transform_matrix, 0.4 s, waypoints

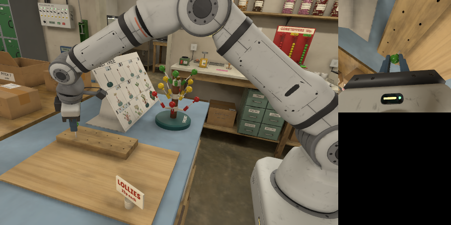R 776 -1 83, 25 -23 -94, -55 76 -34, 23. Base. Camera 322 466 421, 23 -88 -42, -95 -29 8
matrix: -0.793 -0.553 0.254 0.776 -0.605 0.760 -0.235 -0.001 -0.063 -0.340 -0.938 0.083; gripper: 0.023
base: 0.000 0.000 0.000

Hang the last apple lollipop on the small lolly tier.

matrix: -0.796 -0.551 0.251 0.764 -0.602 0.766 -0.227 -0.021 -0.068 -0.332 -0.941 0.158; gripper: 0.000
